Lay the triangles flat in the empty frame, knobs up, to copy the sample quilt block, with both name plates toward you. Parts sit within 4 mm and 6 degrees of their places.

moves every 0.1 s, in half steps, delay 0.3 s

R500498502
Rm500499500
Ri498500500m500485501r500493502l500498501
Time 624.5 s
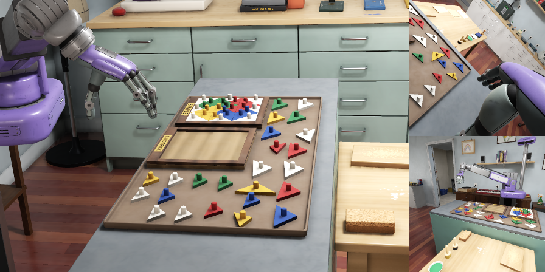C522 R456599545500600500600500502093t515490622i521603619m504605623r487605619l472601598e419557563

Ri496500500m500461494r500464501l501481507
Ri495500500m501442477r501442485l504457503
Rm502448466r503438464l509439482
Rm502469470r504460461l509451468
Ri499500500m501489483r503483471
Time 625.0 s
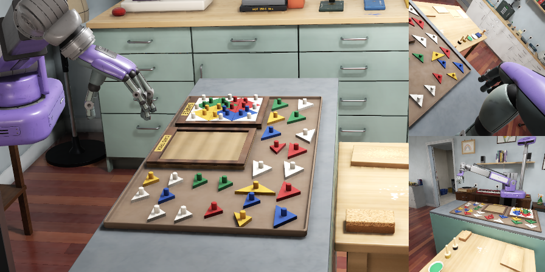C522 R456599545500600500600500501081t515490622i518603619m504567618r487571621l473582605e419557563

Rm501497493r501496487l503492484
Rl502498494
R500500502r500500498
Rr500500498l501500498e498500500
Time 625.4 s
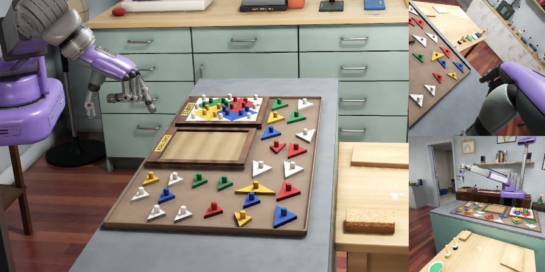C522 R456599545500600500600500501065t515490622i516603619m506537588r491532580l481533574e419557563

Re498498500
Re500498500
Re498498500
Re498498500
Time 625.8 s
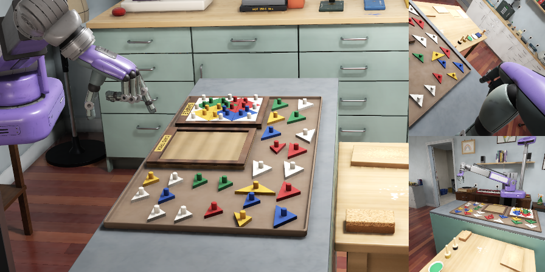C522 R456599545500600500600500502065t515490622i516603619m506536587r491532578l481532571e419557563

Re498494502
Re500496502
Re498496500
Re498494502
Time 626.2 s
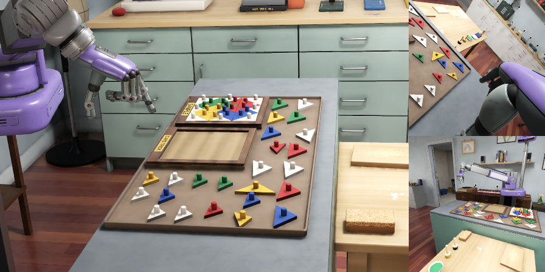C522 R456599545500600500600500501065t515490622i516603619m506536587r491532578l481532571e419556563

Re498494502
R500498502e500496502
Re500496502
hold
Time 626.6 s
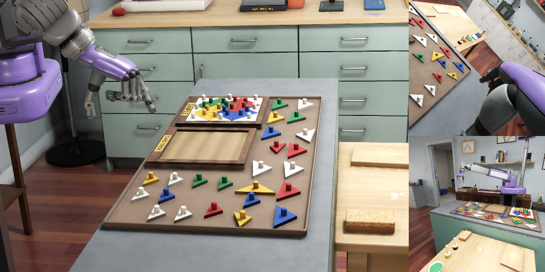C522 R456599545500600500600500502065t515490622i516603619m506536587r491532578l481532571e419555563

hold
hold
B497498500
B487493500
B474486500
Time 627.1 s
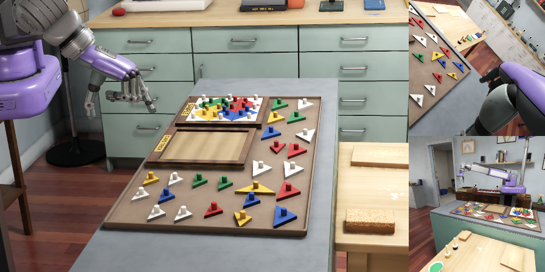C522 R456599545500600500600500501065t515490622i516603619m506536587r491532578l481532571e419555563

B467482500
B470484500
B483491500
hold
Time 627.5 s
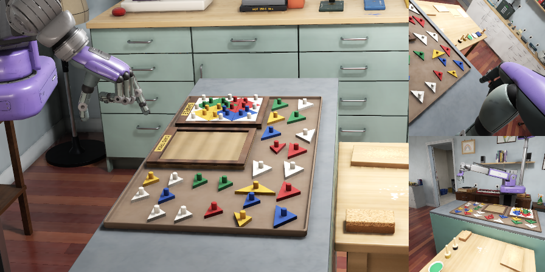C522 R450599541500600500600500502065t515490622i516603619m506536587r491532578l481532571e409555558

hold
hold
hold
hold
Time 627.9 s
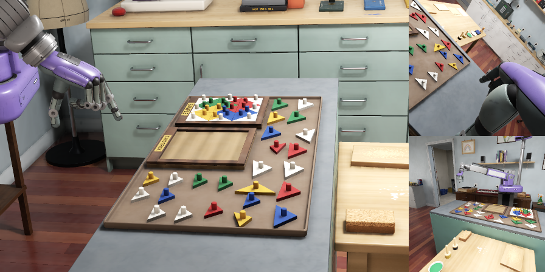C522 R443599537500600500600500502065t515490622i516603619m506536587r491532578l481532571e406555556

hold
hold
R507508507500506500500t500502500i500498501
R515520513500512500500t500506500i500495502
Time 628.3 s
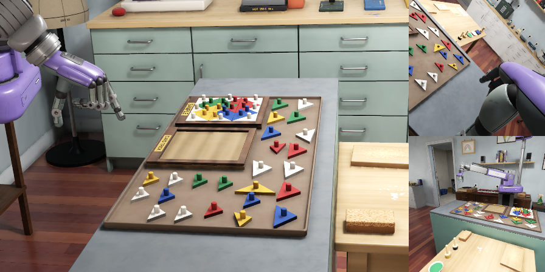C522 R443599537500600500600500501065t515490622i516603619m506536587r491532578l481532571e405555556

R526536523498522500500t500509500i500492502
R535548530498528500500t500511500i499491502
R543558536500534500500t500511500i499490502
R546562539500538500500t500511500i500494501
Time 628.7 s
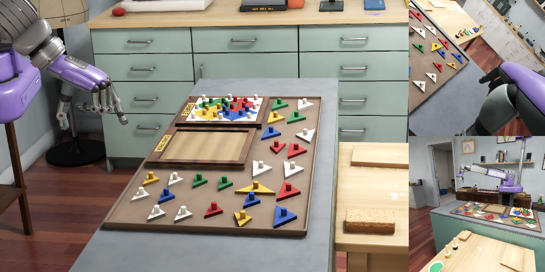C522 R446603540500600500600500493057t515495622i516599620m506536587r491532578l481532571e408559560

R546566541500540500500t500511500i500494501
R546566541498540500500t500509500i500494501
R548566539498540500500t500506500i500491501
R548566539498540500500t500504500i500490501
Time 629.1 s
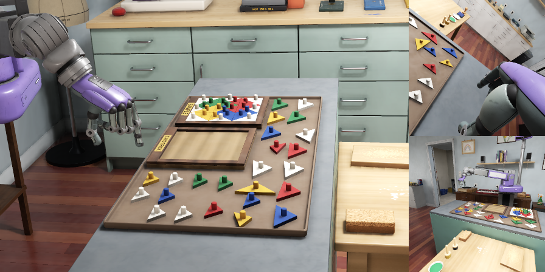C522 R455617547500600501594501466039t515509622i515589622m506536587r491532578l481532571e415570575

R548566539498540500500t500504500i500489500
R546564539500540500500t500504500i500489500
R548566541500540498500t500506500i500493500
R546566539500538498500t500507500i500494500
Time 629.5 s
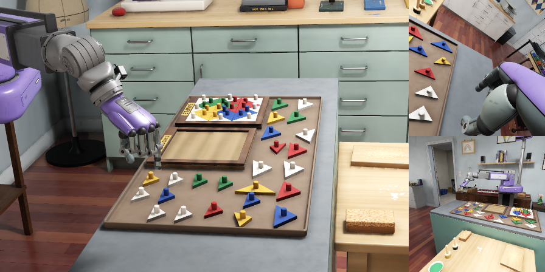C522 R465632555499600500580500440027t515516622i515578623m507536587r491532578l481532571e426583589

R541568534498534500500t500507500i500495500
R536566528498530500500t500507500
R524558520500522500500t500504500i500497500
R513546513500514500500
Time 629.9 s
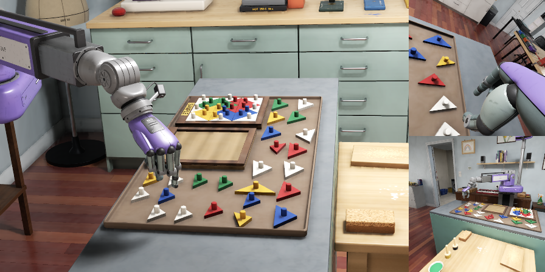C522 R475646563500600500561500420015t515523622i515569623m507536587r491532578l481532571e437595601

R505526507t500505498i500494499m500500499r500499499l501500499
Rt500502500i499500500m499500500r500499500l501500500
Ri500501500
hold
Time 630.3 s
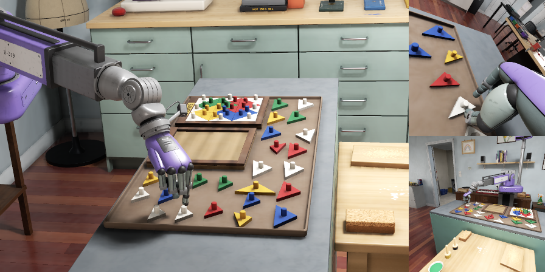C522 R479657566500600499551499414009t515527622i515565623m507536587r491532578l481532571e443604605

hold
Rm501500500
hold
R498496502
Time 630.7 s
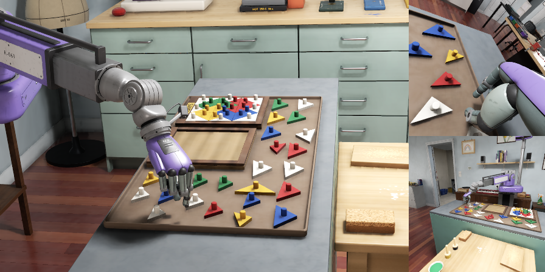C522 R479657566500600499551500414008t515529622i515566623m506536587r491531578l482532571e443604605

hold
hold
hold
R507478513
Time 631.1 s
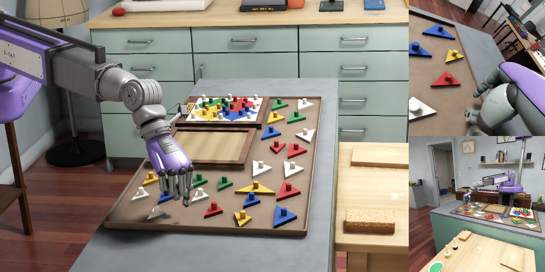C522 R479656567500600499551500414008t515528622i515566623m507536587r491531578l482532571e443603605

R513460529
R521468548
R528490563
R532506567
R530516563502498500500
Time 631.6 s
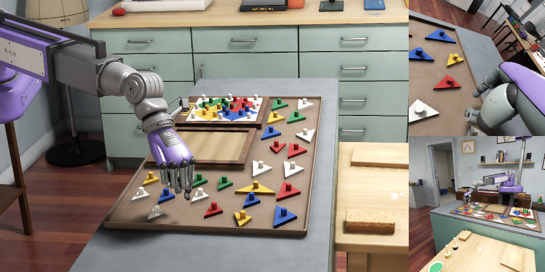C522 R481651571500600499551499414008t515529622i515566623m507536587r491531578l482532571e445599610

R522524546
R513526529
R505516515
hold
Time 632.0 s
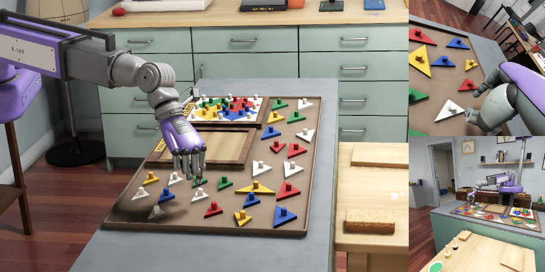C522 R487653584500600500552500414008t515529622i515566623m507536587r491531578l482532571e449601621

hold
hold
R498512500t500504500
R498526500t500506500i500498500
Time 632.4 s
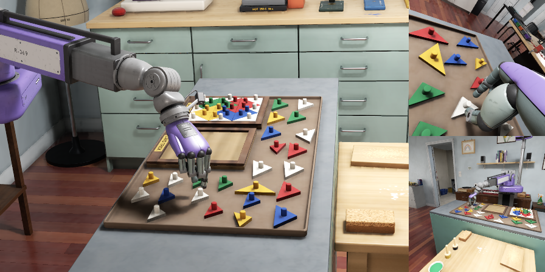C522 R488656587500600500552500415008t515529622i515566623m507536587r491531578l482532571e450603622

R498524500t500506500
R500514500t500505500
Rt500505500i501497500
Rt500505499i501495499
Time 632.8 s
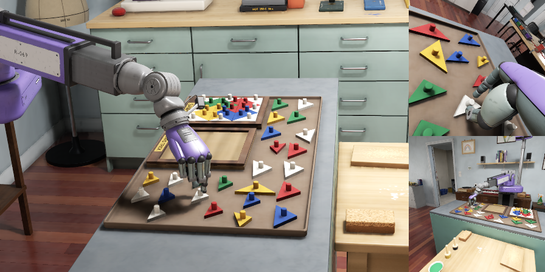C522 R488660587500600500552500415002t515533622i515565623m507536587r491531578l482532571e450606622

Rt500505499
Rt500501499i499500500
R498500502t500505498i500496499m500499498r500500498l501500499
R498502502t501507497i501493499m500498496r500499496l502499496
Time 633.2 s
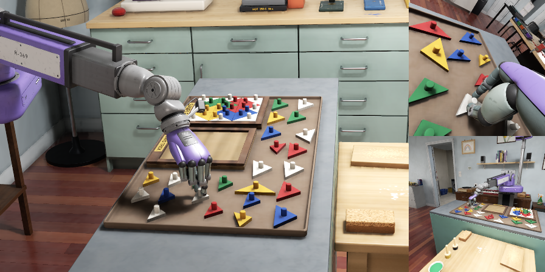C522 R488661587500600500552500415000t515538622i516562622m507536587r491531578l482532571e450607622

Rm500498496
Rm500498496r500499496l502499496
Rm500498496r500499496l502499496
Rm500498496r500499496l501499496
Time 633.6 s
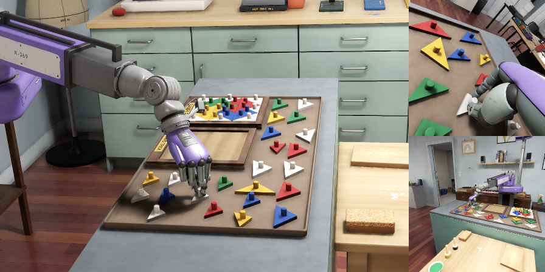C522 R488661587500600500552500415000t515539621i516561622m507535584r492530576l482531568e450607622

R500498500m500499496r500499496l501500497
R500488500m500499496r500499496l501500497
R498474502m500499496r500499496
R497458506500496498500m500499496r500499496l500500498
R499448512500488498500
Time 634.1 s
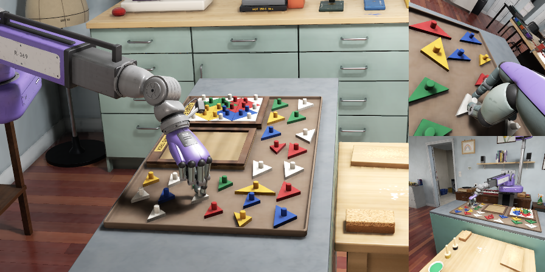C522 R488661587500600500552500415000t515538621i516561622m507533579r492529571l483530562e450607622

R499452526500472500500m500500497r500500497l500501499
R500462544500456500500
R497480568500434500500
R498492584500416500500
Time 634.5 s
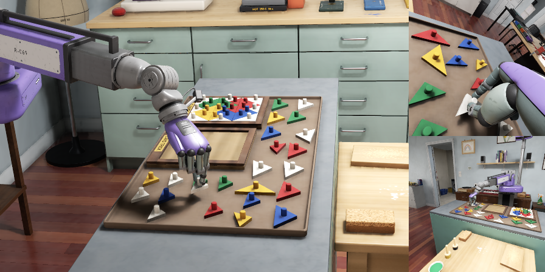C522 R488652589500600500557500418000t515538621i516561622m507532575r492528568l483530560e447599623

R497498590500410498500
R497500592502408498500m500500499r500501498
R497500592502406500500
R499498592502406500500
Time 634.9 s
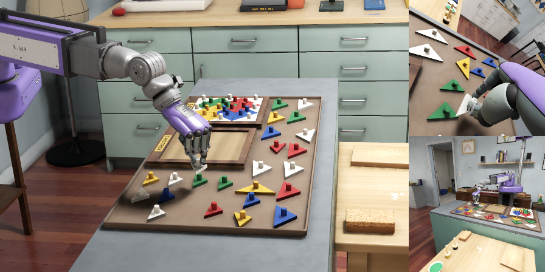C522 R488649604500600499590500457000t515538622i516561622m507533574r492528567l483531559e440597627

R500498582502416498500
R499500568502430498500
R497504550504450500500
R499512536504464502500
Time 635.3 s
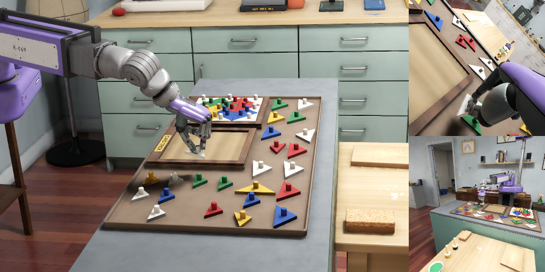C522 R487649623500600499598500522000t515538621i516561622m507533573r492529566l483531559e440597628

R498526520502478500500
R499536508
R500526502500498500500
R500510500
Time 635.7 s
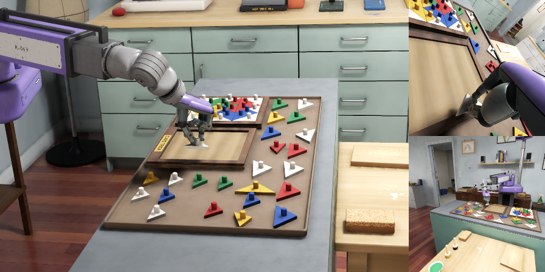C522 R487651633500600500585500553000t515538621i516561622m507533573r492529566l483531559e444599628

hold
hold
R498500502
R498502502502502500500
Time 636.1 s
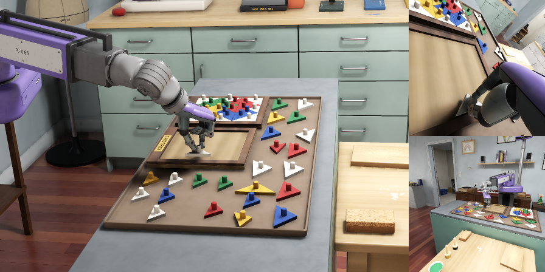C522 R487655633501600500583500555000t515538622i516561622m507533573r492529566l483531559e444602628

R498504502
R498508500
R498510500
R498508500
R498504498
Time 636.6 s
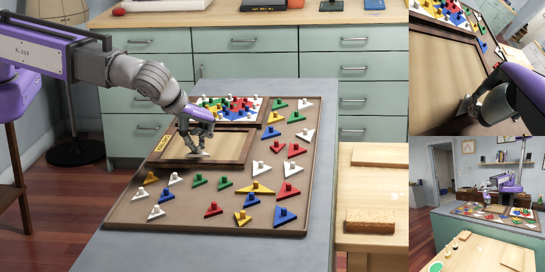C522 R487656634500600500584499554000t515538621i516561622m507533573r492529566l483531559e444603628

R498502496
R498502496
R498502498
hold
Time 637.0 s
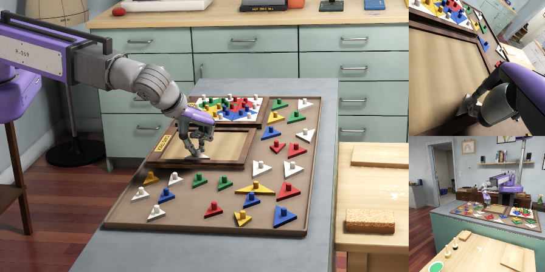C522 R487658633500600501584499554000t515538622i516561622m507533573r492529566l483531559e444605628

R500500500
hold
hold
R498498500t500505499i500496499
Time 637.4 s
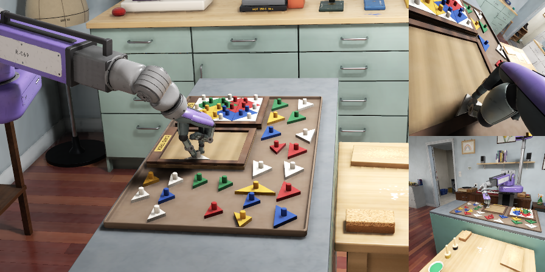C522 R487658633500600501584499554000t515538622i516561622m507533573r492529566l483531559e444605628

R498496500t500502500i500499500r500500499
R500498500t500499500i500501500r500500501
Rr499500500
Rt500499499i500501500r500500499
R498498500i500501500r500500499
R498496500t500497500i499503501
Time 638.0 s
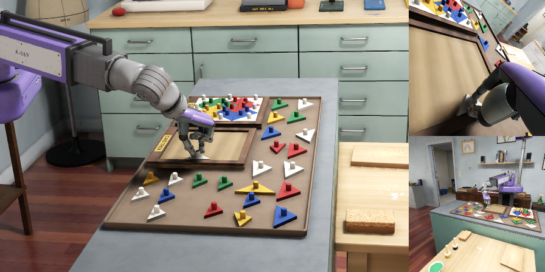C522 R487658633500600500584499554000t515537622i516562622m507533573r492529567l483531559e444605628

R498490500t500494500i499505500m500501503r500500503l500500502
R500476500i499504500m500500506r500500505
R502464498t500496500i500502500m500500507r499500506l500499506
R517468494500496502500t500498500m500501505r499502507l499501507
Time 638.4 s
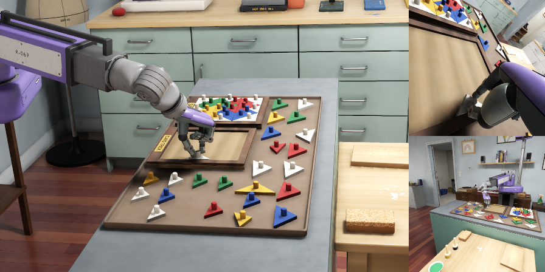C522 R487658633500600500584499554000t515535621i516563622m507533573r492529567l483531559e444604628

R536476483500490502500m500501503r499502506l499501507
R561488472500484500500m500501503l500502505
R582496464500478498500m500501503r500501502l500501504
R599498457500474500500m500501503
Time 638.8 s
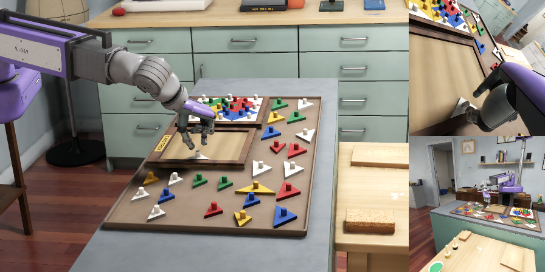C522 R489652632500600500583500556005t515530621i515566622m507533580r492530575l482531565e449599625

R603500456500472500500m500501503
R594508461500474498500m500501503
R578516465500480498500m500501503
R555524475500486500500
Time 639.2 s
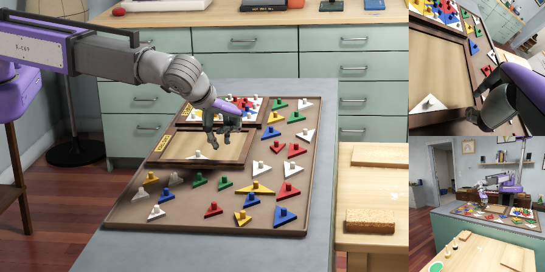C522 R507651624499600500572500569006t515530621i515566623m507535584r491531578l482532570e472599613

R532524485498492500500
R513514493498496498500
R502504498
hold
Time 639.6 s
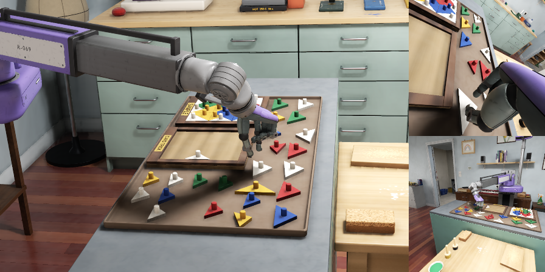C522 R523655618499600500562500579006t515530621i515566623m507536587r491531578l482532570e488603606

hold
R498512502t500502500i500501500
R498524504t500504500i500499500
R498522504
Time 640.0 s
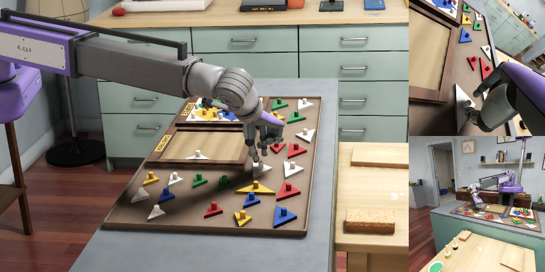C522 R524656617500600500561500579006t515530621i515566623m507536587r491531578l482532570e488604606

R498512502t500503500i500499500
Rt500503500i500499500
R498500500t500503501i500499500
hold
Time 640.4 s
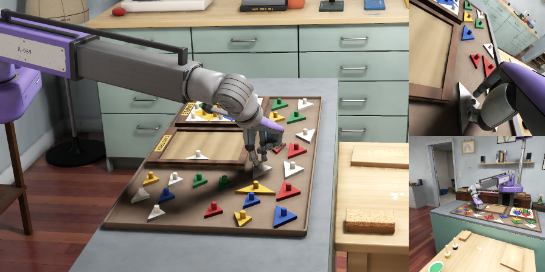C522 R524661618500600500561500579003t515533621i515566623m507536587r491531578l482532570e488608606

Rt500503500i500498500
Rt500505500i500498500
R498500500i500497500
Rt500504500i501496499
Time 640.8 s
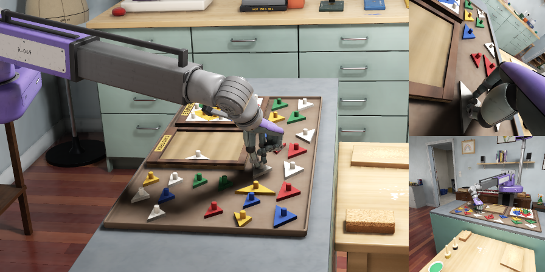C522 R524661618500600500561500579000t515536622i516564623m507536587r491531578l482532570e488608606

Rt500501499i500499500
Rt500506497i500495499m500500498r500499498l501500500
Rt501509496i501493499m500498496r500499496l501499496
R498496502m500498496l502499496
R498486502m500498496r500499496l502499496
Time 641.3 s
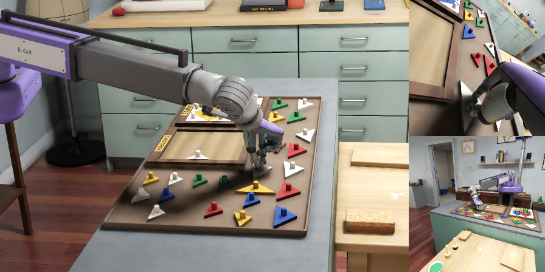C522 R524661618500600500561500579000t515538623i516563622m507536587r491531578l482532570e488608606

R498474502m500498496r500499496l501500496
R496458502500504500500m500498496r500499496l501499496
R491448505500512500500m500498496r500499496
R480452516500526500500m500498496r500499496l501500497
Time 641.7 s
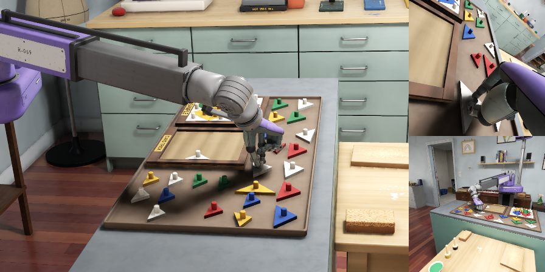C522 R524660618500600500561500579000t516539622i516561622m507535584r492530574l483531565e488606606

R467462527500544500500
R454478538500564500500m500499496r500499496
R443490547500580500500m500499496r500500496l500500499
R443498547500578500500
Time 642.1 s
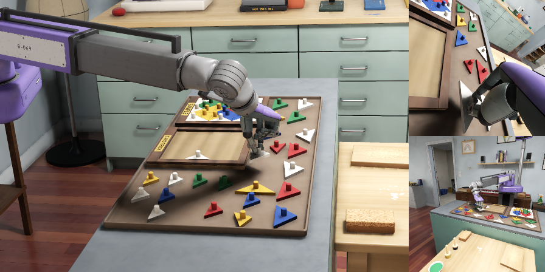C522 R521651620500600500571500570000t516539622i516561622m506533581r492529570l484530561e480598612

R452500538500566498500m501499496
R467504527500550500500
R478510518500534500500
R487524511500518500500m500500497r500500497
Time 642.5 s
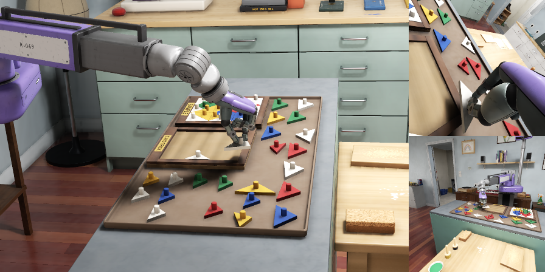C522 R510649629500600500597500523000t516539622i516561622m506533577r492529567l483530559e460597632

R493534505500508500500
R496526502
R498510500
hold
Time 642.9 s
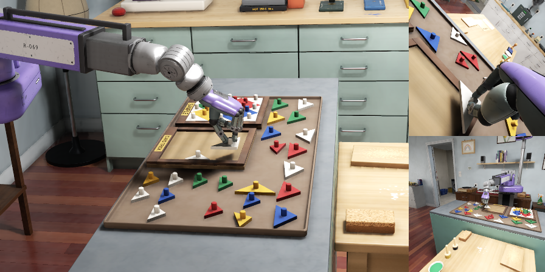C522 R506653632500600501600500501000t516539622i516561622m507532574r492529566l483530558e455601639

hold
R498500500498502500500
R500502498498504500500
R500504498500504500500
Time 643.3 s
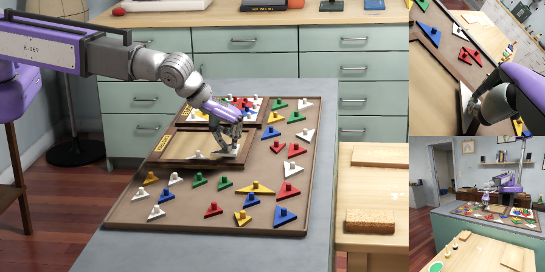C522 R506655632500600501600500501000t516539622i516561622m507532573r492529566l483530558e455602639

R498508500
R498510500
R498508500
R501506494
